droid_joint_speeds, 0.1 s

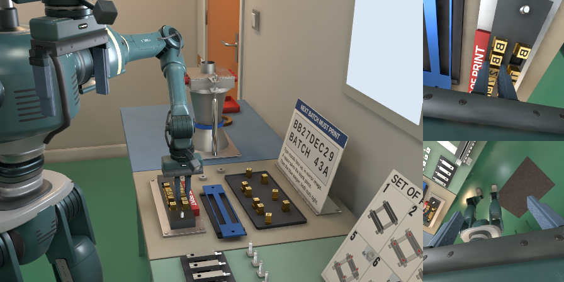R joints 151 41 -119 102 -45 97 -128, 370 -192 520, 0 0 -100, 0 -100 0, 110. L joints 31 88 -80 129 -128 55 4, 223 359 52, 0 1 -100, -76 -65 0, 15. Torso joints 491. Base. Camera 887 -752 749, -42 82 -38, 89 46 0

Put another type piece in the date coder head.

[0.00, 0.00, 0.00, 0.00, 0.00, 0.00, 0.00, 0.00, -0.02, -0.05, -0.01, -0.10, 0.00, -0.04, -0.03, 0.73, 0.000, 0.000, 0.000, 0.00]
